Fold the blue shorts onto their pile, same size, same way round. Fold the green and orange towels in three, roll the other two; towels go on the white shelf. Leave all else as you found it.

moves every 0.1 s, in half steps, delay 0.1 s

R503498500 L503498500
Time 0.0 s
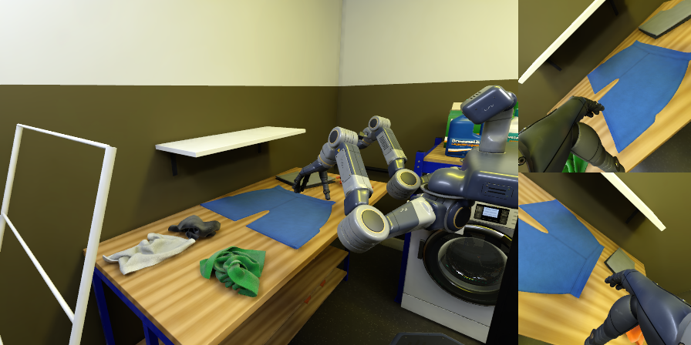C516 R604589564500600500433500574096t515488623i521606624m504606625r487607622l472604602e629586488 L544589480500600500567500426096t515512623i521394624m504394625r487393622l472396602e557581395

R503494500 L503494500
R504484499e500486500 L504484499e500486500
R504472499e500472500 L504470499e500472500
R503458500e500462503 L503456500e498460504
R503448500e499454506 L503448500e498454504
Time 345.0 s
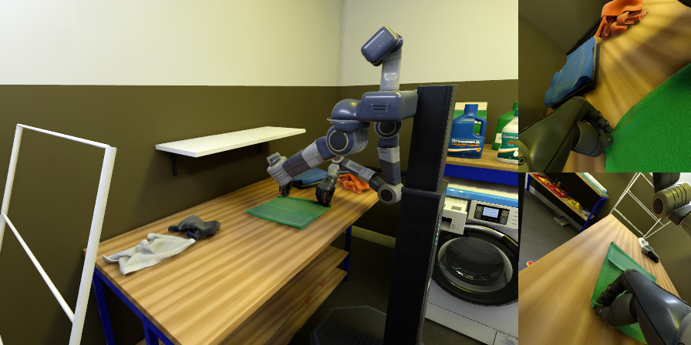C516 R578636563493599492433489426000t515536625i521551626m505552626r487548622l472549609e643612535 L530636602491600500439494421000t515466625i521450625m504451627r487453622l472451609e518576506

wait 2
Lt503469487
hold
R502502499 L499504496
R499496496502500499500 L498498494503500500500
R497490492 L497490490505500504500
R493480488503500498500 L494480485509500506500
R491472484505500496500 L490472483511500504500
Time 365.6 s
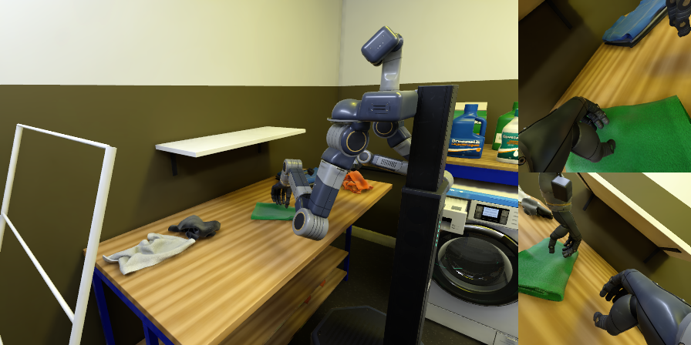C516 R573615568470594514416467543028t515525624i521568625m504568625r487569622l472572609e669593504 L522627547499600500527500404027t515474624i520432625m504432626r487431622l472430609e534605450

R460522460492522486500t501512497i500494498m500496499 L464496502500524503500t500496499i500503499m500502499
R460520460491522484500t500503499i500498499m500499500e447516482 L461496504500522503500t501491498i500506499m500503500
R460520460491520484500t500510498i500494499m500497500e457528512 L461496504500522503500t499507502i501496501m500497501
R460520460490520487500t499495502i500503502m500502501e464540539 L462498503501524502500
R462520459492520489500e461542544 L462500503501524502500i500496501
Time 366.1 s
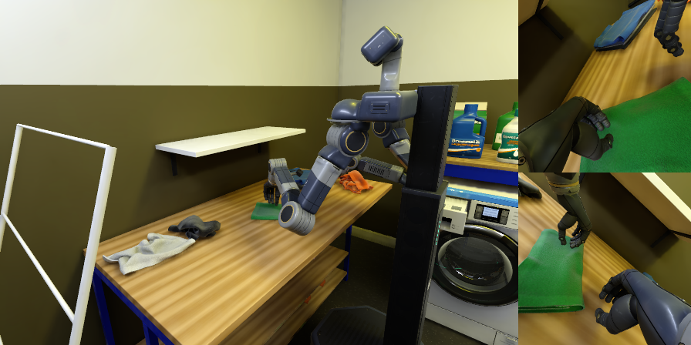C516 R562621558487599510423483562014t516534623i521562624m504564625r487568622l472569609e655599504 L511626548497600500506500400018t515468623i521436625m504435625r487433622l472430609e522597449

R461518457493518490500i500504501e452538543 L461502504500526500500
R457516455491518492500e444530532 L459504505500528500500
R458518457490518493500e440518517 L459506505501528502500
R464520462490518493500e445510503 L464510505501526502500
R477524472492514493500e463502497 L477516502500520500500
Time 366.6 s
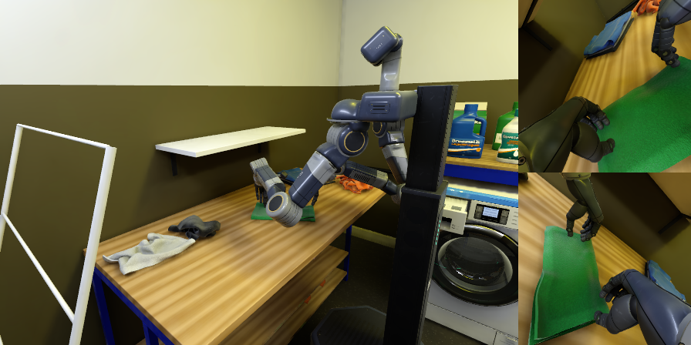C516 R551627546497600504435495576024t515527625i521567626m504567625r487568622l472569609e641606510 L500628550497600501480500402025t515473624i521433625m504433625r487433622l472430609e513591452

R488528484495510496500e481502501 L488520501500516500500
R497528492e499500498 L497526500
R500526497 L502528499
R502516499 L504518499
hold
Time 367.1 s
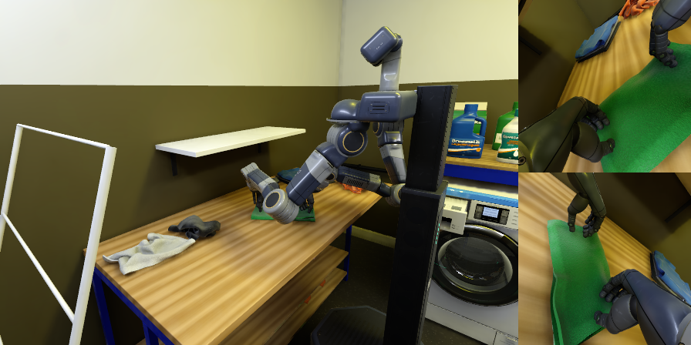C516 R549634543500600501440499580024t515527625i521567626m504567625r487568622l472569609e640606510 L497634550497600501471500404025t515473624i521433625m504433625r487433622l472430609e514591453

Rt500499500
hold
Lt501501500
R503502500499496498500 L503502500500498500500m501500500
R504502502499494498500 L502502499500494500500
R507504510498488501500 L504502495500488500500t501501501i501499500
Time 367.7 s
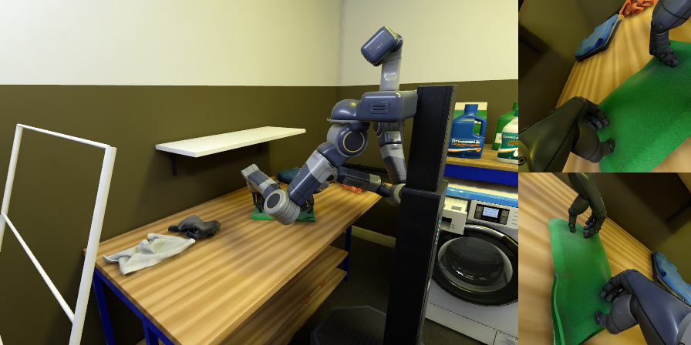C516 R549634543500600500439500579024t515527624i521567626m504566625r487568622l472569609e640606511 L497635550497600501473500404025t515473624i521434625m504433625r487433622l472430609e514591453

R513504520500482500500t500499500 L506502491500484500500
R518502531499480498500i500501500 L509502488499480498500e514510482
R519502539499480498500m500502501 L512500486499478498500m500501500
R517502540500478500500 L512500486500476500500
R516502538500478500500i500502500 L512502486500476500500m499501500
